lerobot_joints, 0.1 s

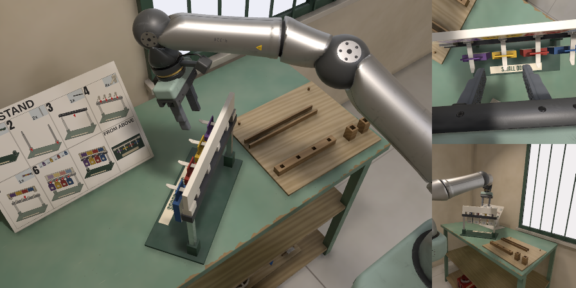R joints -1 68 72 51 122 -107 14, 603 255 295, -24 -17 -96, -59 81 0, 52. Torso joints 581. Camera 25 591 980, 53 -37 -76, -58 -82 0
{"j1.pos": -1.1, "j2.pos": 67.6, "j3.pos": 72.0, "j4.pos": 51.4, "j5.pos": 122.5, "j6.pos": -107.4, "j7.pos": 13.8, "grip.pos": 48, "t1.pos": 581.0}

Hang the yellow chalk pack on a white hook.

{"j1.pos": -5.9, "j2.pos": 66.0, "j3.pos": 68.1, "j4.pos": 42.3, "j5.pos": 124.4, "j6.pos": -111.0, "j7.pos": 9.3, "grip.pos": 48, "t1.pos": 581.7}
